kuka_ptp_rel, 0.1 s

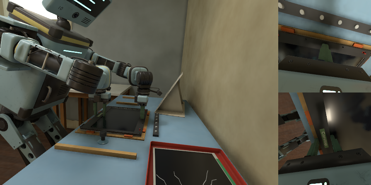R joints 100 13 -99 119 69 -87 18, 309 3 22, 0 0 -100, 100 0 0, 39. L joints 98 7 -82 71 71 -89 63, 547 4 29, 0 0 -100, 0 -100 0, 0. Torso joints 410. Base. Camera 619 -767 311, -12 97 -19, 99 13 5

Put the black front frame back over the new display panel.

R: PTP_REL {A1 -0.02, A2 -0.04, A3 -0.03, A4 0.00, A5 -0.09, A6 -0.06, A7 0.19}
R: GRIP(54.0)
